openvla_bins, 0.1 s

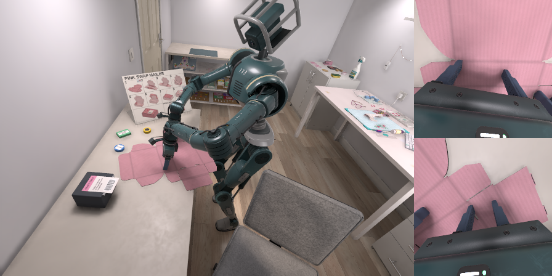R -213 5 1136, -27 77 58, -5 -61 79, 40. L -215 116 991, -29 78 55, -21 -61 76, 90. Base. Camera 1551, 10 -79 -61

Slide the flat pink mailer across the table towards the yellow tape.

124 128 127 128 128 128 92 124 129 127 128 129 129 208 128 128 128
